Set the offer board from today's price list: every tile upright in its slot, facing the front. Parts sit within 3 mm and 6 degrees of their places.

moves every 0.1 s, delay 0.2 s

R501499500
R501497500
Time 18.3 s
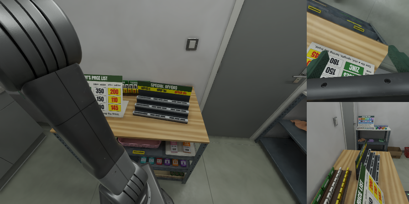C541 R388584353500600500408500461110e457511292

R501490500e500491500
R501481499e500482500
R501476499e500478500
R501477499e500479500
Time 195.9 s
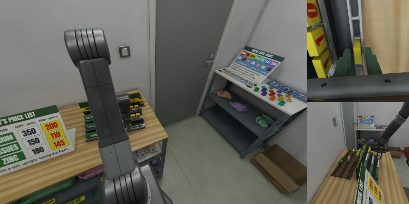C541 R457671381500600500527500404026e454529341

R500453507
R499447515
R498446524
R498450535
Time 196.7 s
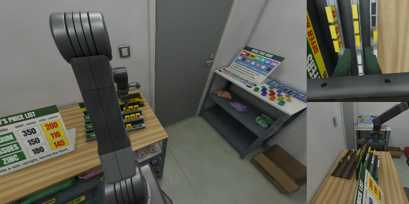C541 R456635397499600501527501404026e461519325

R496490558
R496502553
R497515546
R498533535500499500500
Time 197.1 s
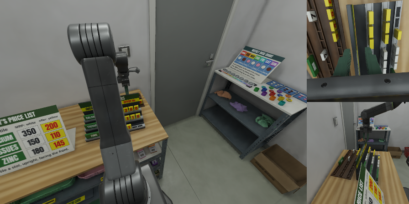C541 R455626425500600500527500404026e459530343

R498549524
R498557515501500500500
R499556509
R500548503
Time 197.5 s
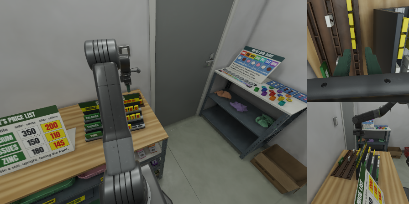C541 R454640438500600499528499404026e457541355

R500539501
R500526500
R500515499
R500506498
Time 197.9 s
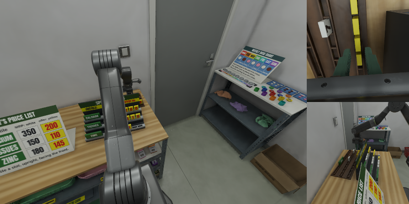C541 R454662441500600500527500404026e455551364

hold
hold
hold
R500506499
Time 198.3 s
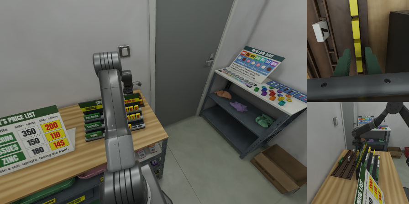C541 R454666441500600500527500404026e455553366

R500513499
R500514499
R500510499500500500474
R500506498
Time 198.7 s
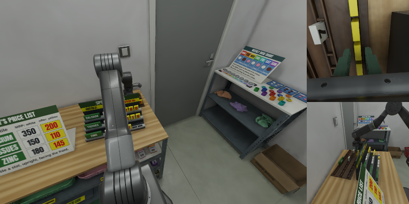C541 R454670441500600500527500404026e454555367

hold
R500499499
hold
hold
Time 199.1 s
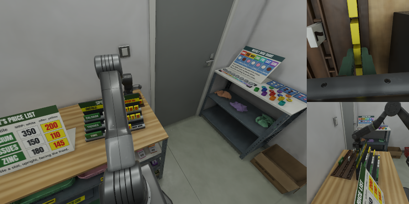C541 R454672441500600500527500404011e454556368

R500498499
R500491499
R500482499
R500467499
R500453499
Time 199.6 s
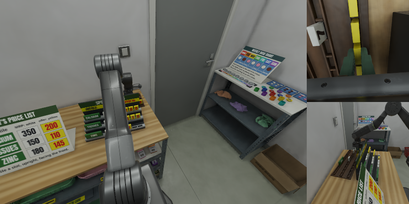C541 R454670441500600500527500404011e454555368

R500443497
R501440494
R502439490
R503441486
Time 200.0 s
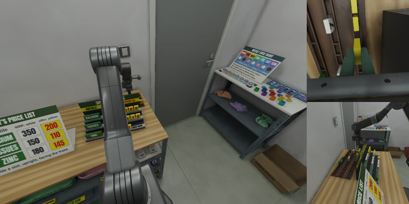C541 R454645440500600500527500404011e456543358

R504447479
R506457471
R510475459
R512494448
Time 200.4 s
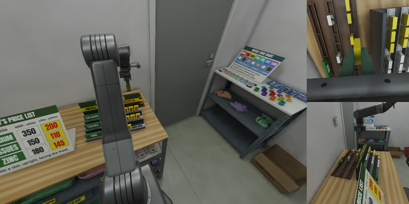C541 R456622432500600500527500404011e459531345

R513507443
R513515443
R513524446
R512532450500501499500
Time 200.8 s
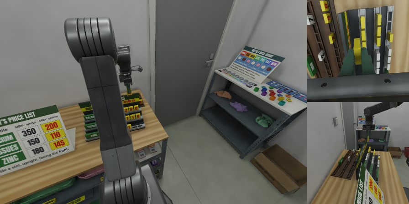C541 R460623411500600500527500404011e463522331

R510540456
R509545463
R507550472
R504551481
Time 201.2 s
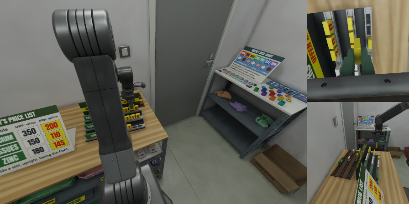C541 R465639391500600500527500404011e464517322

R502545490
R501536495
R501524498
R500514499
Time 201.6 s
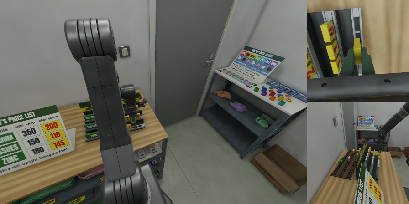C541 R466660383500600500527500404011e462522332

R500506499
hold
hold
R500501499
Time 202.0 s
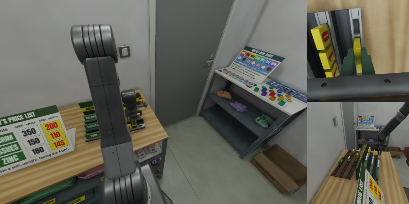C541 R467666383500600500527500404011e460526338

R500503499
R501504499
R501504500
R500506499
R500508499
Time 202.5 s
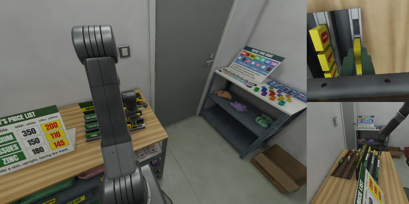C541 R467667383500600500527500404011e460527339

R500508499
R501506500
R501503499
hold
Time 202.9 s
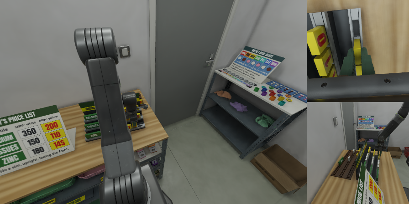C541 R467670383500600500527500404011e460529342

R500500499500500500500
hold
hold
R501499499500500500515
hold
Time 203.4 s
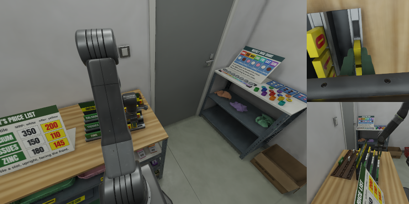C541 R467671383500600500527500404011e459529343

hold
hold
hold
hold
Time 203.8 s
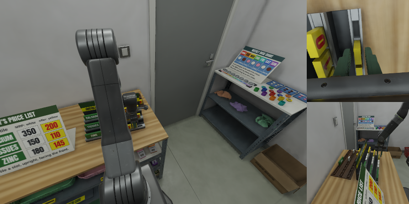C541 R467671383500600500527500404026e460529343

R500498499
R500492499
R500482500
R499467502
R499453506
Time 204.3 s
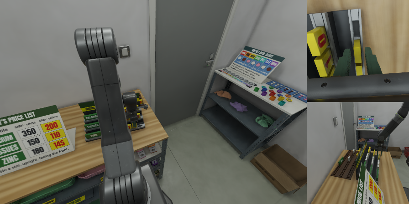C541 R467667383500600500527500404026e460527340

R499446515
R498446525
R497451535
R497457542
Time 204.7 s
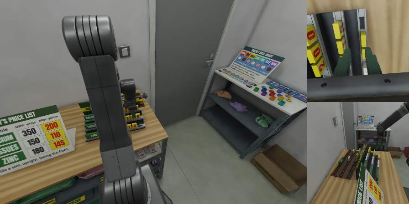C541 R466648389500600500527500404026e463520329

R497465549
R496472554
R495481558
R496490559
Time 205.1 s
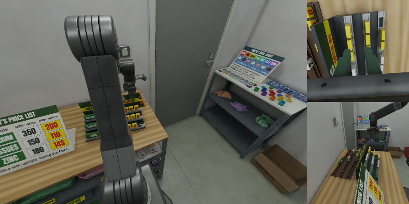C541 R465630409500600500527500404026e464520329

R496502554
R497515546501499500500
R497533534
R498549523
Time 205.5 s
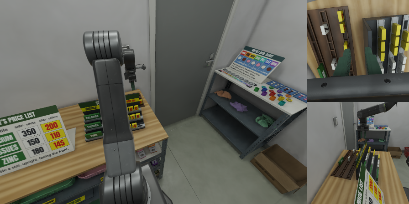C541 R464628433500600499527499404026e463531346

R498557515
R499557509
R500549504
R500538501
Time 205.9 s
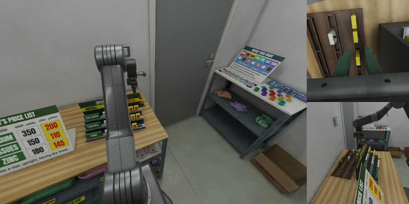C541 R463650443500600499528499404026e461545360

R500525499
R500515498
R500506498
R499501499
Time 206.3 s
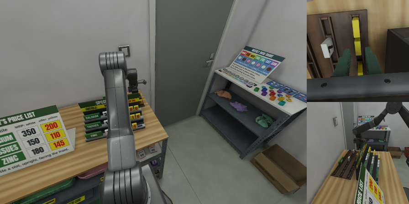C541 R463665444500600500527500404026e460553367

hold
hold
R500506499
R500513499
R500514499
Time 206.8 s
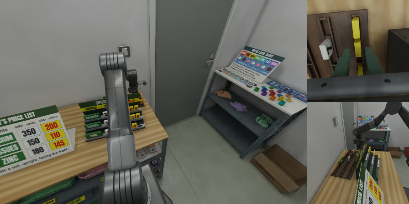C541 R463666444500600500528500404026e460554368

R500511499500500500474
R500505498
R500501499
R500499499
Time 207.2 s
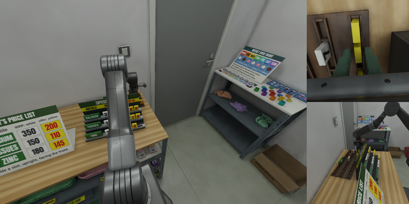C541 R463672444500600500528500404026e459557370

hold
hold
hold
hold
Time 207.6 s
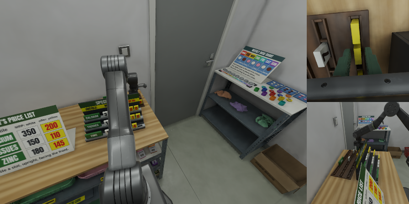C541 R463672444500600500528500404026e459557370

hold
hold
R500497499
R500490499
R500480499
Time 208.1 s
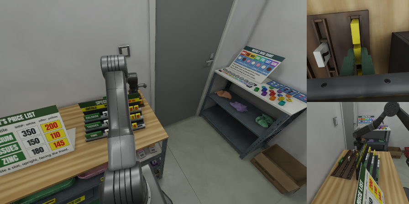C541 R463672444500600500528500404011e459557370

R502464497
R507450495
R520446488
R532450481
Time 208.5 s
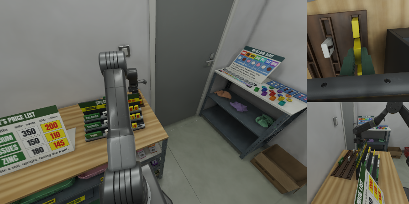C541 R465657443500600500527500404011e461549364

R539456474
R541462467
R537470457
R530480449
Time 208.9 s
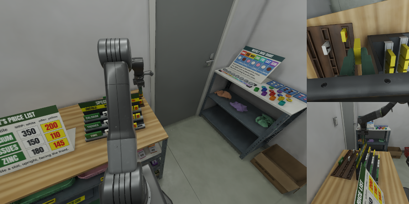C541 R478639434500600500528501404011e467538355

R516496443
R502512440
R489525443
R480533448500501500500
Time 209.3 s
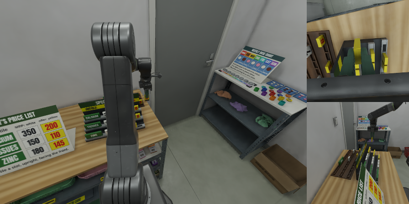C541 R488634412500600501527501404011e473525338

R476540456
R476543464
R482541475499500500500
R490536486
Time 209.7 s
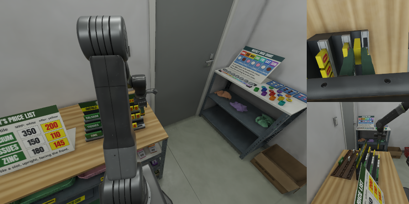C541 R480650391500600501527500404011e470521331

R496527494
R499516498
R500507499
hold
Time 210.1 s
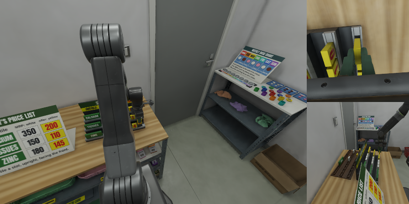C541 R476664386500600500527500404011e466526339

hold
hold
R500501499
R500503499
R501504499
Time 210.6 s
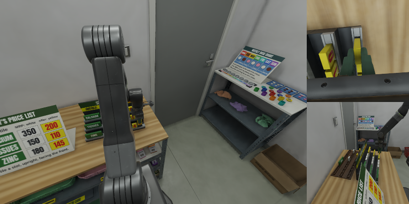C541 R476666386500600500527500404011e466527340

R501504499
R500506499
R499507499
R500508499
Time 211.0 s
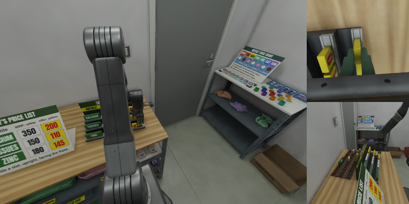C541 R476668386500600500527500404011e466528342

R500507499
hold
R500500499
hold
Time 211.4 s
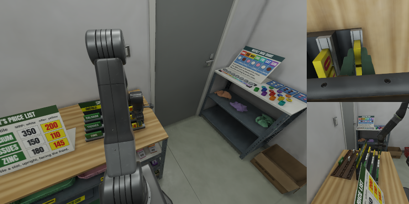C541 R476671386500600500527500404011e465530345

hold
R500499499500500500529
hold
hold
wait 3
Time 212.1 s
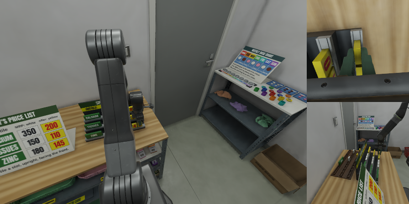C541 R476671386500600500527500404021e465530345

R500498499
R500491499
R502483500
R515476506
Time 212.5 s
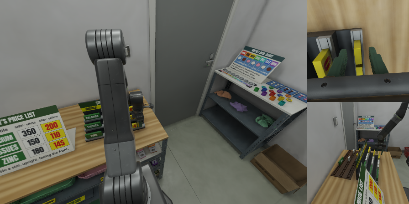C541 R476671386500600500527500404040e465530345

R529474515
R541483527
R546492537
R541497547
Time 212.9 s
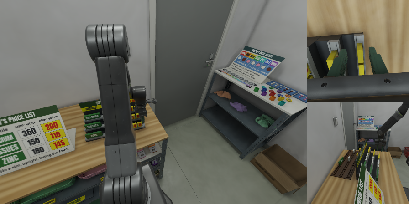C541 R482662389500600500527500404040e470526340

R530498553
R512498558
R496497561
R481497559
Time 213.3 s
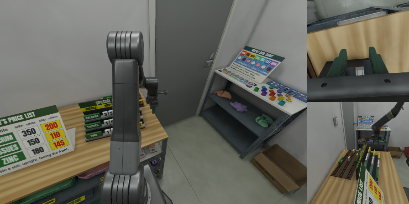C541 R500659409500600499527499404040e479533349

R471497555
R463497552
R459497549501499500500
R456498544
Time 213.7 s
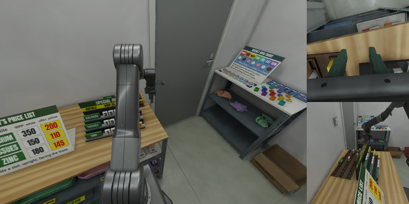C541 R492658439500600499527499404040e474549365

R456501540
R462508532
R472515522
R485515511
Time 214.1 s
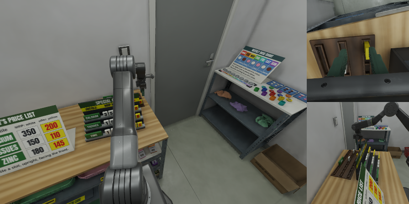C541 R476658456500600499528499404040e466561373

R495512503
R500506499
hold
hold
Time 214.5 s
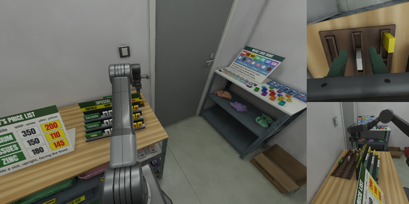C541 R468665463500600499528499404040e462570377

hold
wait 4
R499507498
R499515498
R499521499
